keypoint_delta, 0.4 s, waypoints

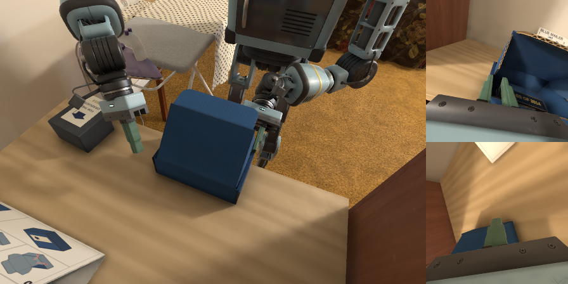R -159 443 334, 26 80 -54, -76 52 40, 0. L 117 476 374, -34 19 -92, -94 -11 33, 19. Base. Camera 565, 3 78 63, 100 -4 0

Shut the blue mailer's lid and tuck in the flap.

R501546456562484531565489527 L499485497497513504505514501 B500500500
